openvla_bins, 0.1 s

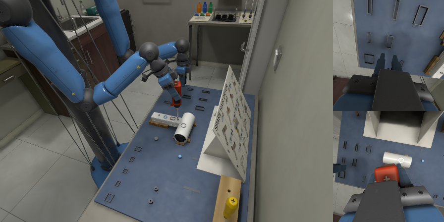R 47 -77 820, 50 64 59, 0 68 -74, 46. L 97 -163 1072, 8 73 67, -36 65 -67, 22. Base. Camera 1566, -8 -73 -68

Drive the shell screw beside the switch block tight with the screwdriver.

128 127 126 128 128 128 92 128 128 128 128 128 128 60 128 128 128
